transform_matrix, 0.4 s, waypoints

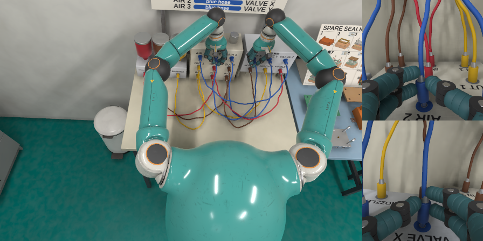R 597 -189 171, 2 0 -100, -14 99 0, 6, tips 0 -10 144, 12 12 146, -12 14 147. L 600 -4 170, 3 -16 -99, 13 98 -15, 6, tips 0 11 144, 12 -11 146, -12 -12 147. Base. Camera -186 158 951, 51 -1 -86, 2 -100 2
right matrix: -0.989 -0.145 0.020 0.597 -0.145 0.990 0.003 -0.189 -0.020 0.000 -1.000 0.171; gripper: 0.006; thumb: 0.000 -0.010 0.144; index: 0.012 0.012 0.146; middle: -0.012 0.014 0.147
left matrix: -0.991 0.128 0.029 0.600 0.122 0.980 -0.157 -0.004 -0.049 -0.152 -0.987 0.170; gripper: 0.006; thumb: 0.000 0.011 0.144; index: 0.012 -0.011 0.146; middle: -0.012 -0.012 0.147
base: 0.000 0.000 0.000

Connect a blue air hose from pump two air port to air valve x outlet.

right matrix: -0.989 -0.146 0.037 0.615 -0.145 0.989 0.005 -0.188 -0.037 0.000 -0.999 0.172; gripper: 0.000; thumb: 0.000 0.015 0.129; index: 0.012 -0.010 0.135; middle: -0.012 -0.010 0.136
left matrix: -0.991 0.128 0.046 0.618 0.119 0.981 -0.153 -0.003 -0.064 -0.146 -0.987 0.170; gripper: 0.000; thumb: 0.000 -0.015 0.129; index: 0.012 0.011 0.135; middle: -0.012 0.011 0.135
